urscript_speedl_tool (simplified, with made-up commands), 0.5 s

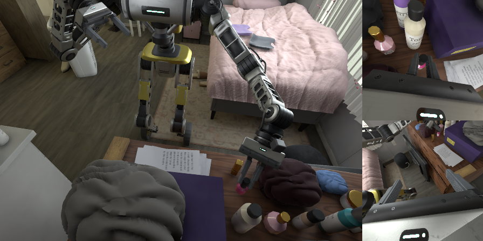R -220 290 648, 74 56 -38, -45 -2 -89, 110. L 210 503 218, -38 67 -63, -86 0 51, 18. Camera 589, 3 74 67, 100 -4 0

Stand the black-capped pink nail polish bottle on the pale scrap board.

right: speedl(in_tool([0.000, 0.000, 0.000, 0.00, 0.00, 0.00]), a=5)
right: rq_move(0)
left: speedl(in_tool([0.041, 0.000, -0.038, 0.00, 0.00, 0.00]), a=5)
left: rq_move(255)
